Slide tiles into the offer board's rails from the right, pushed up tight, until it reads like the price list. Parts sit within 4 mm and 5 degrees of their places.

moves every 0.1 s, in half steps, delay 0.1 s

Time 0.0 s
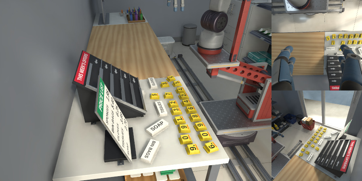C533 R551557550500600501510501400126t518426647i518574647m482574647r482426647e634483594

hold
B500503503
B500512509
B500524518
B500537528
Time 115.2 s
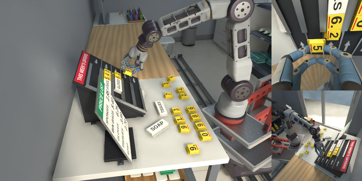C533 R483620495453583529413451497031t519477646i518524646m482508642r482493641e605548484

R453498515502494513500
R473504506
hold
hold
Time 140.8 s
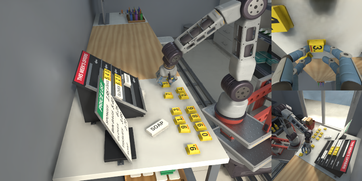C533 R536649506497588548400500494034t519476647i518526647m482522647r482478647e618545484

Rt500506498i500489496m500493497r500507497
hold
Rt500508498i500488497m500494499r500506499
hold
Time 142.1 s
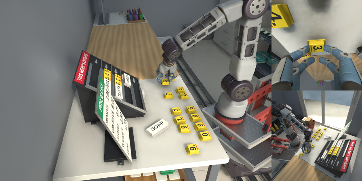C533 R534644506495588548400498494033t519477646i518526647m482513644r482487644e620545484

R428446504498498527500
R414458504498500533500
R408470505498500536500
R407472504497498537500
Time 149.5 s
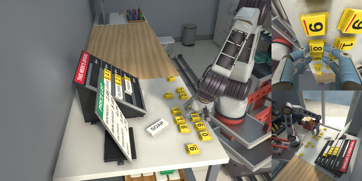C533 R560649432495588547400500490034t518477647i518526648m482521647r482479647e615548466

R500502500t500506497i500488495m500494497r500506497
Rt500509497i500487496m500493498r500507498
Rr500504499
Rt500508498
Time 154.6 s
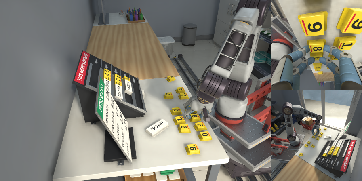C533 R560649432496587549400500491035t518475646i518526647m482514644r482486644e614548466

Rt500499500i500502500m500502500r500498500
Rt500498500i500502500m500502500r500498500
Rt500495500i500505500m500507501r500493501
Rt500492500i500508500m500514502r500485502
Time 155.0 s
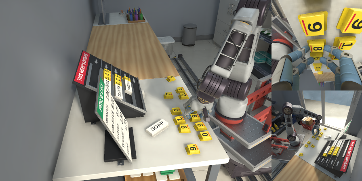C533 R560649432496587549400500491038t518473647i518528647m482516644r482484644e614548466

Rt500490500i500510500m500518502r500482502
Rt500489500i500511499m500518501r500482501
Ri500508500m500513501r500487501
Rt500496500i500504500
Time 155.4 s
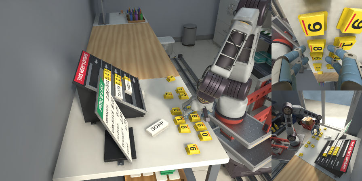C533 R560649432496587549400500491062t518461647i518539647m482535646r482465646e614548466

Ri500501500
hold
R500498500m500501500
R500496500
R500490500
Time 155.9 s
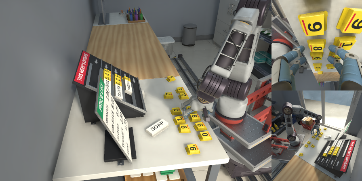C533 R560649432496587549400500491066t518459647i518541647m482540647r482460647e614548466

R500484500
R500480500
R500478500
R500482500
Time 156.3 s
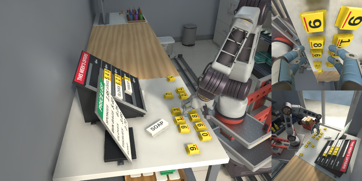C533 R560645432496587548400500491066t518459647i518541647m482540647r482460647e615547467

R500490500
hold
hold
hold
R500516500t500504500i500497500m500497500r500504500
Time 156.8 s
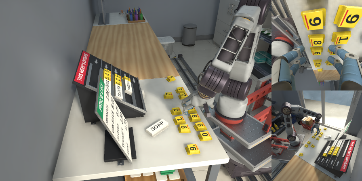C533 R560643432496587549400500491066t518459647i518541647m482540647r482460647e616547468

R498530499497500500500t500507500i500493500m500493500r500507500
R498530499t500510500i500490500m500490500r500510500
R500518500t500511500i500488500m500488500r500511500
R500510500t500511500i500488500m500488500r500512500
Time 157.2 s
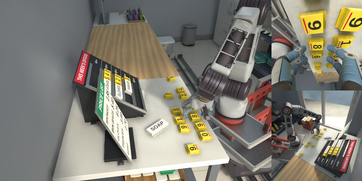C533 R559648432496588548400500491054t518466647i518535647m482535647r482466647e615548467

Rt500511500i500488500m500488500r500512500
Rt500502499i500498499m500497499r500503499
Rt500504499i500493498m500494498r500506498
Rt500507498i500489496m500492497r500508497
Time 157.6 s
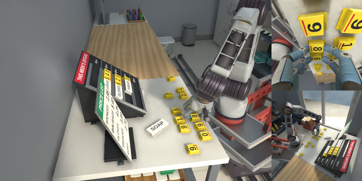C533 R559649432496588547400500491034t518476647i518526647m482522647r482478647e614548466

Rt500507498
Rt500508498i500488497m500494499r500506499
Rr500503499
Ri500487497
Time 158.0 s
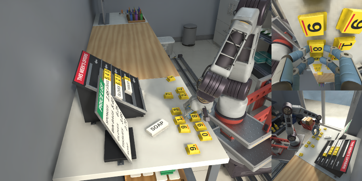C533 R559649432496588547400500491033t518476646i518526647m482515644r482486644e614548466

hold
hold
R500496500
R499490502
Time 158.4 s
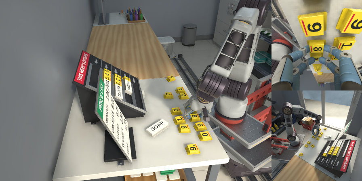C533 R559649432496588547400500491033t518477646i518526647m482513644r482487643e614548466

R496474505
R488458511500500503500
R467446532501500508500
R444446555499500513500
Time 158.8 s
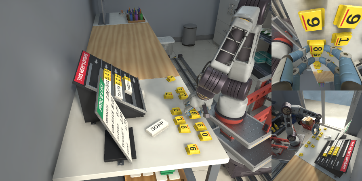C533 R558644433495588547400499491033t518477646i518526647m482513644r482487643e616547468

R427458569500500516500
R420472574500498518500
R417482577500498521500
R418484579499498523500
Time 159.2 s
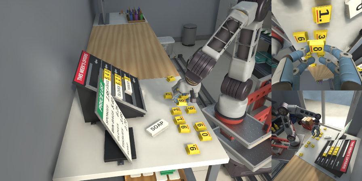C533 R546636444488587547401491491033t518477646i518526647m482513644r482487643e619546475

R418484579500500524500
R418484579499500526500
R416486578499498526500
R418486579499498526500
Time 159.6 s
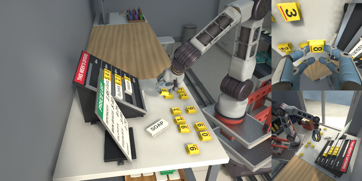C533 R526632463472584546404473491033t518477646i518526647m482513644r482487643e620545479

R418486579499498523500
R416484578499498523500
R416484578499498523500
R416486578499500523500
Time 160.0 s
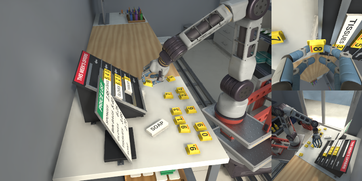C533 R509628479458580544410458491032t518477646i518525647m482513644r482487643e619546481

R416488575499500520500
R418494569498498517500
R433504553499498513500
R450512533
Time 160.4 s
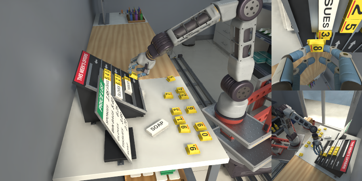C533 R491625495448574543416446491032t518477646i518524647m482513644r482487643e612546482

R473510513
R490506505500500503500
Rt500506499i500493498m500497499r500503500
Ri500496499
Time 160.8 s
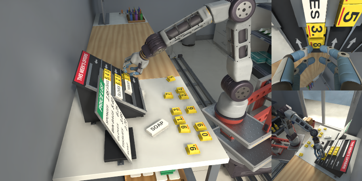C533 R484627500445572543418443491016t518483645i518515644m482513644r482487643e606548483

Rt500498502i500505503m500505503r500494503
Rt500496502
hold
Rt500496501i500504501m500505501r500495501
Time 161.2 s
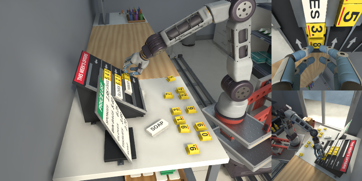C533 R484627500445572543418443491017t518484646i518516646m482515646r482485646e607548483

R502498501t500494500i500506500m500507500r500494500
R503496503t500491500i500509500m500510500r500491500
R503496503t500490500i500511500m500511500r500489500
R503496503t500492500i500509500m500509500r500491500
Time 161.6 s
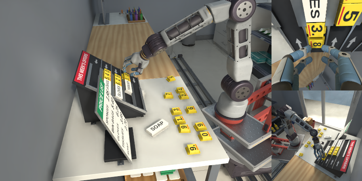C533 R485627500445572543418443491030t518477646i518522647m482523647r482478646e607547483

R502498501t500495500
R499502502
R496506499
R493508499
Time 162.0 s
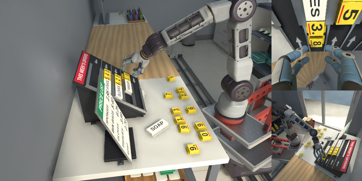C533 R485626500445572543418443491046t518469647i518531647m482531647r482469646e607547483

R491512498
R490516499
R491514498
R494508500
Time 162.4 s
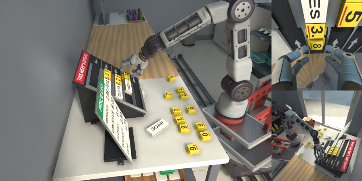C533 R484628500445572543418443491047t518469647i518531647m482532647r482469646e605548483

R497502500
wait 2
Rt500501500i500499500m500499500
Rt500504500i500496500m500495500r500504500
Rt500508500i500492500m500492500r500507500
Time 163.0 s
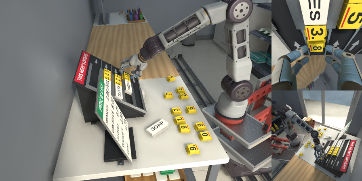C533 R482630500445572543418443491047t518469647i518531647m482531647r482469646e604548483

Rt500510500i500490500m500490500r500510500
Rt500504500i500496500m500498500r500504500
Rt500504499i500494498m500494498r500505499
Rt500508497i500487496m500489496r500510497
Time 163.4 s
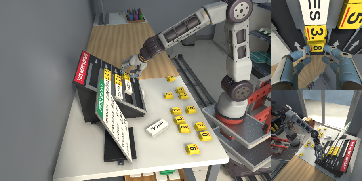C533 R482630500445572543418443491033t518476647i518525647m482523647r482477646e604548483

Rt500511496i500482494m500484495r500514495
Ri500484494m500488496
Rt500513496i500481494m500491497r500508497
Rm500496499r500504499
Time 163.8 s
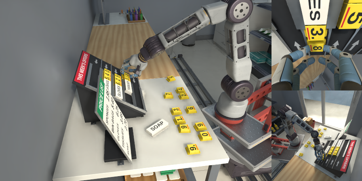C533 R482630500445572543418443491031t518477646i518524646m482512643r482487643e604548483

hold
hold
R501502493497502500500
R502502483
